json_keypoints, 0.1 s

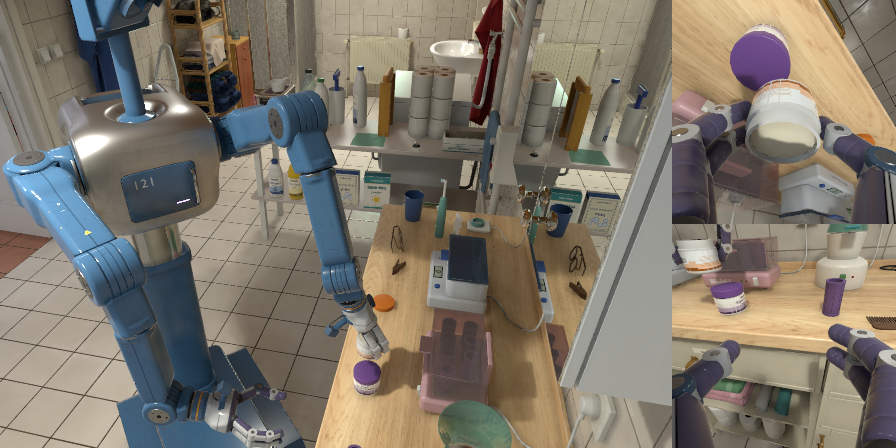R 572 56 850, 52 83 -21, 85 -53 0, 80, tips 0 -49 146, 12 47 147, -12 48 147. L 553 308 912, 0 32 -95, -100 3 0, 51, tips 0 35 145, 12 -35 146, -12 -33 146. Camera 1185 -177 1733, -72 45 -54, 54 84 -1
{"right": {"points": [510.3, -43.6, 874.6, 530.2, 82.3, 849.6, 614.6, 29.5, 849.5], "thumb": [0.0, -49.2, 145.8], "index": [11.5, 47.5, 146.8], "middle": [-11.5, 47.5, 146.8]}, "left": {"points": [552.9, 269.4, 1025.8, 517.8, 309.1, 912.4, 589.1, 307.2, 912.0], "thumb": [0.0, 34.6, 145.0], "index": [11.5, -34.6, 146.3], "middle": [-11.5, -33.0, 146.1]}}

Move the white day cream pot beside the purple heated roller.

{"right": {"points": [509.6, -43.3, 874.9, 529.3, 82.8, 849.9, 614.2, 29.7, 849.9], "thumb": [0.0, -49.4, 145.8], "index": [11.5, 47.8, 146.8], "middle": [-11.5, 47.8, 146.8]}, "left": {"points": [585.0, 218.0, 1025.1, 558.0, 256.1, 911.0, 614.5, 254.5, 911.1], "thumb": [0.0, 7.8, 137.0], "index": [11.5, -12.1, 140.4], "middle": [-11.5, -12.6, 141.1]}}
